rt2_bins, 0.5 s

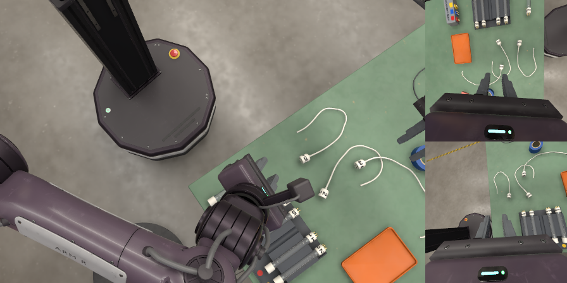R 519 -10 206, -7 56 -82, 97 -16 -19, 26. L 666 216 203, 10 -30 -95, -94 29 -19, 26. Camera 486 -112 785, -12 12 -99, 68 73 0

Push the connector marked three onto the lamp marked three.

0 129 128 88 128 128 128 194 127 128 88 128 128 128 194
